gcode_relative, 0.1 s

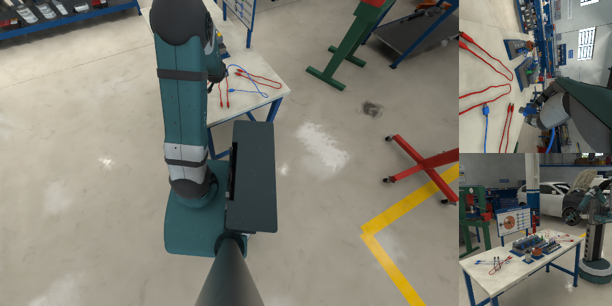R 19 -602 1007, -45 -46 -77, 54 -82 18, 4, tips 15 34 124, 16 62 125, 7 45 63. Base. Head -86 66. Camera -57 113 1602, 3 -41 -91, -100 -8 0

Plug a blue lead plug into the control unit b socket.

G91 G1 X0.0 Y0.0 Z0.0 A0.0 B0.0 C0.0 S0.0
M100 (base) 10.8 0.0 -0.6
